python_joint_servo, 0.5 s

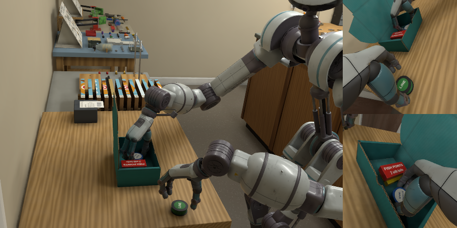R joints 54 25 -40 101 34 -73 10, 724 -33 830, 0 0 -100, 83 55 -1, 48, tips 21 23 153, 30 90 155, 5 92 155. L joints 38 52 -23 112 65 -65 -17, 624 274 850, 0 0 -100, -68 73 0, 81, tips 21 -7 153, 30 -109 155, 6 -109 155. Torso joints 491. Base. Camera 949 1169 1610, -25 -87 -43, -97 24 9
right.servo_j([0.936, 0.432, -0.697, 1.761, 0.595, -1.268, 0.173])
right.gripper.move(0.048)
right.move_thumb(0.021, 0.023, 0.153)
right.move_index(0.030, 0.090, 0.155)
right.move_middle(0.005, 0.092, 0.155)
left.servo_j([0.656, 0.901, -0.399, 1.951, 1.132, -1.132, -0.295])
left.gripper.move(0.081)
left.move_thumb(0.021, -0.007, 0.153)
left.move_index(0.030, -0.109, 0.155)
left.move_middle(0.006, -0.109, 0.155)
torso.move(0.491)
base.move(0.000, 0.000, 0.000)

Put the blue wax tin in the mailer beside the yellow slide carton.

right.servo_j([0.937, 0.431, -0.697, 1.760, 0.595, -1.267, 0.172])
right.gripper.move(0.052)
right.move_thumb(0.021, 0.021, 0.153)
right.move_index(0.030, 0.093, 0.155)
right.move_middle(0.005, 0.094, 0.155)
left.servo_j([0.631, 0.889, -0.410, 1.915, 1.121, -1.093, -0.330])
left.gripper.move(0.047)
left.move_thumb(0.021, -0.025, 0.153)
left.move_index(0.030, -0.091, 0.155)
left.move_middle(0.006, -0.089, 0.155)
